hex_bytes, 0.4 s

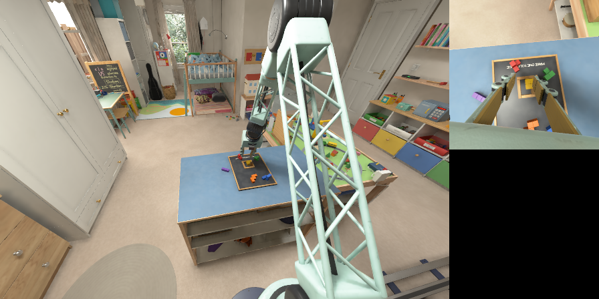R 165 710 851, -2 92 38, 100 4 -4, 52. Camera 816, 0 62 79, 100 0 0

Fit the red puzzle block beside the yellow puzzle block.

83C77E7FD7638A0948B41
